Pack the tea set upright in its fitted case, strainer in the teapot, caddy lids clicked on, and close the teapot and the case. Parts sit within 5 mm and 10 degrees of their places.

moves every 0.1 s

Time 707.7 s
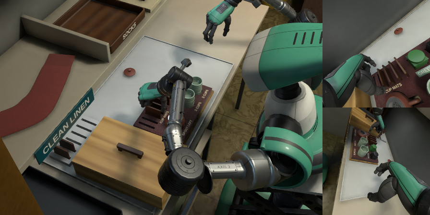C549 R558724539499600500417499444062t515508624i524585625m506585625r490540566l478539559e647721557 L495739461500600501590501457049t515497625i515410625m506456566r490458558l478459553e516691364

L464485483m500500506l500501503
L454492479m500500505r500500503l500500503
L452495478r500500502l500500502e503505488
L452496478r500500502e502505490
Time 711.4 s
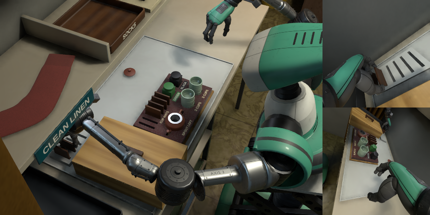C549 R558724539499600500417499444062t515508624i524585625m506585625r490540566l478539559e647721557 L424746426500600501591501458038t515490624i515418625m506457573r490459565l479461559e513704365

L500497500t501479498i502522497m500500497r500500497l501500497
L500485500t501477497i502523496m500500497r500500497l501500497
L502473503i502523496m500500497r500500497e502486504
L510471516500500501500m500500497r500500497l500500498
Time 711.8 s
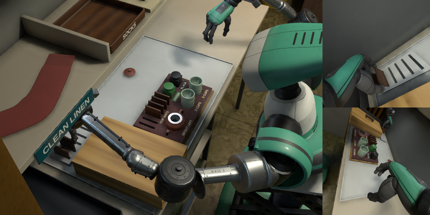C549 R558724539499600500417499444062t515508624i524585625m506585625r490540566l478539559e647721557 L424739427500600501591501458037t514490624i515419625m506457569r490460562l479461555e513702366

L519477531500500501500m500500497r500500497l500500498
L524487542
L526493546501500501500m500500497r500499497l500499498
L528498546e499492515
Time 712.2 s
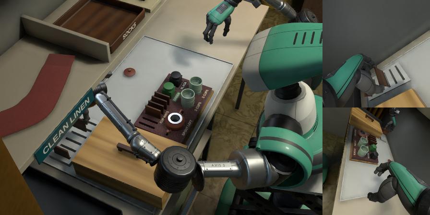C549 R558724539499600500417499444062t515508624i524585625m506585625r490540566l478539559e647721557 L434734444498600502591502458037t514490624i515419625m506456565r490459558l479460553e513698370

L529498546501500502500e499491517
L530498546m500499498r500499498l500499499e500493518
L533498543501500501500e500494517
L540497530501500501500e502492504
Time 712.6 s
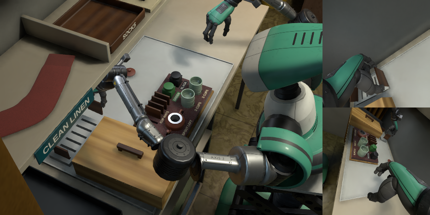C549 R558724539499600500417499444062t515508624i524585625m506585625r490540566l478539559e646721557 L446734463496600503590504458037t515490624i515419625m506456563r490458556l478459552e512695377

L547496515501500502500m500499499r499499499l500499499e504491489
L552497499e505492476
L553497489501501501500e508491471
L553499484
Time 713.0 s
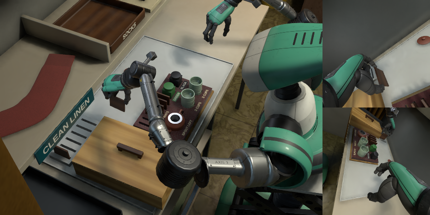C549 R558724539499600500417499444062t515508624i524585625m506585625r490540566l478539559e646721557 L467733463493600504590508457038t515490624i515419625m506455562r490457556l478458551e515691370

L553499483501500501500
L553498483
L550500483
L541506486500501500500e507498484
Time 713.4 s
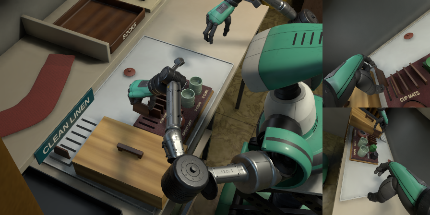C549 R558724539499600500417499444062t515508624i524585625m506585625r490540566l478539559e646721557 L489733457492600505590510458038t515490624i515419625m506455562r490457556l478458551e518690359

L530512490
L516509495
L506504498500500499500
hold
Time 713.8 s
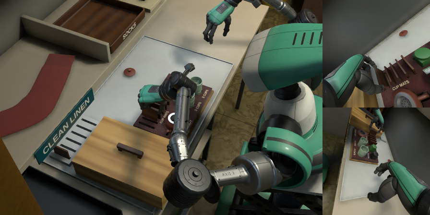C549 R558724539499600500417499444062t515508624i524585625m506585625r490540566l478539559e646721557 L495736455492599506590510457038t515490624i515419625m506455562r490457556l478458551e520690356

hold
L499502500
L499505500500499499500
L499505500
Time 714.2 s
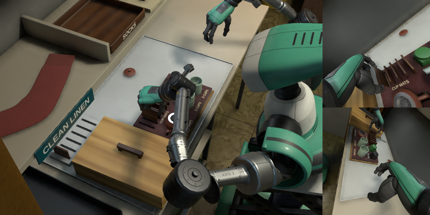C549 R558724539499600500417499444062t515508624i524585625m506585625r490540566l478539559e646721557 L494737455493600506590509458038t515490624i515419625m506455562r490457556l478458551e519691356

L500503500
L500501500t503477497
hold
L500500500
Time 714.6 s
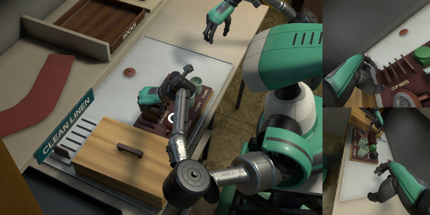C549 R558724539499600500417499444062t515508624i524585625m506585625r490540566l478539559e646721557 L494738455493600506590509458038t516490625i515419625m506455562r490457556l478458551e519691356

hold
hold
L500502500
L501504499500500501500
L502504499
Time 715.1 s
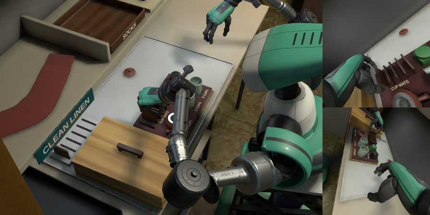C549 R558724539499600500417499444062t515508624i524585625m506585625r490540566l478539559e646721557 L494739455492600506590510458038t516490625i515419625m506455562r490457556l478458551e519692356

L503503498499500499500
L500506500497500495500t500478497
L497509502496500492500
L496508503497500493500
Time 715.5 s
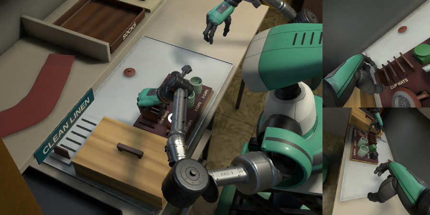C549 R558724539499600500417499444062t515508624i524585625m506585625r490540566l478539559e646721557 L494741455498600503591503458038t515489624i515418625m506455562r490457556l478458551e518692358

L497507502498500496500
L499506500
L499504500
L500502500
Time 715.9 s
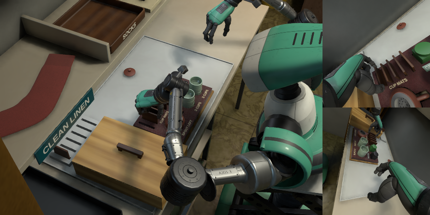C549 R558724539499600500417499444062t515508624i524585625m506585625r490540566l478539559e646721557 L493744455501600501591499458038t515489624i515419625m506455562r490457556l478458551e517693359

hold
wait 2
L500500500t501489499i501512499
L500501500t499500500i500501500
Lt500501500i500499500
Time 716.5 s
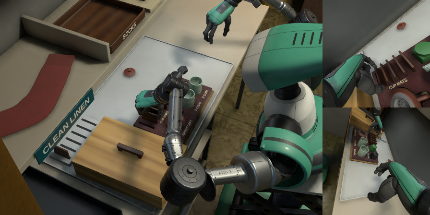C549 R558724539499600500417499444062t515508624i524585625m506585625r490540566l478539559e646721557 L493744455501600501591499458039t515491624i515418625m506455562r490457556l478458551e517693359

L500500499t500501500i500498500
Lt500501500i500498500
L500496499t500502500i500497500
L498485498t500507500i500492500m500501504r500500503l501502502e503493499
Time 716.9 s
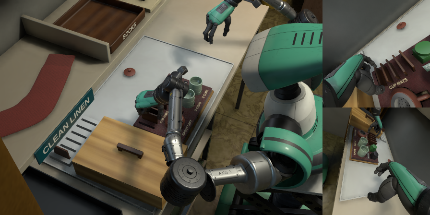C549 R558724539499600500417499444062t515508624i524585625m506585625r490540566l478539559e646721557 L493744455501600501591499458043t515493624i515415625m506455562r490457556l478458551e517693359

L494475495t500505500i500493500m500502507r500501504l500501503e505491494
L484476482i500496500m500502507r500502507l501502506e508496484
L473484469m500500507l500501504e510504475
L464490462r500500504e511510471
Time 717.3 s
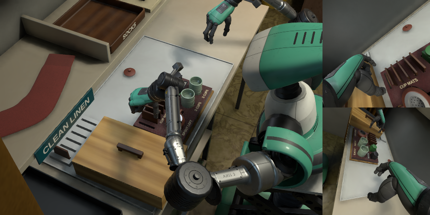C549 R558724539499600500417499444062t515508624i524585625m506585625r490540566l478539559e647721557 L487735449501600501591500458050t515498624i515409625m506457571r490459562l478460556e521692353

L461493462m500500503r500500502l500500502e510511475
L457495468m500500502r500500502e507509483
L453497474l501500502e503507491
L450500479r500500502e498506500
